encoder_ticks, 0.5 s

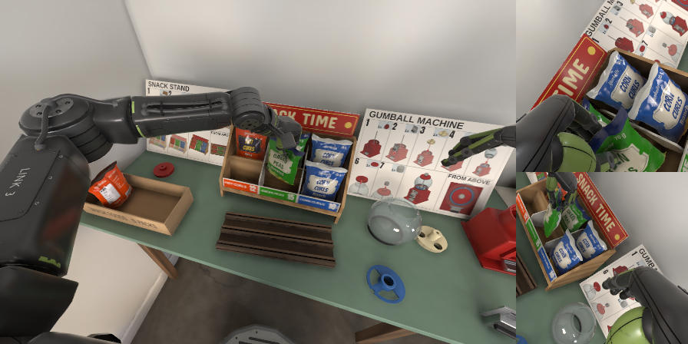R joints 111 85 -77 120 -77 81 -168, 378 -323 337, 0 1 -100, 89 46 0, 96, tips 15 -12 123, 21 106 124, 4 106 125, -13 107 122, -28 104 102. L joints 96 29 -94 97 67 -49 34, 558 0 214, 17 -5 -98, -72 68 -16, 3, tips 18 -36 125, 21 -54 125, 4 -54 124, -12 -58 122, -27 -62 109. Torso joints 461. Base. Head 9 45. Camera 104 11 582, 70 11 -71, 16 -99 0
3310,3020,1172,3412,1170,2973,132,96,15,-12,123,21,106,124,4,106,125,-13,107,122,-28,104,102,3144,2377,976,3147,2815,1487,2432,3,18,-36,125,21,-54,125,4,-54,124,-12,-58,122,-27,-62,109,461,0,0,2048,2151,2561

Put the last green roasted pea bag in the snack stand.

3310,3019,1172,3411,1171,2973,132,96,15,-12,123,21,106,124,4,106,125,-13,107,122,-28,104,102,3116,2326,945,3151,2658,1398,2679,0,17,-40,124,21,-52,124,5,-53,124,-12,-58,122,-27,-62,109,460,0,0,2048,2151,2561
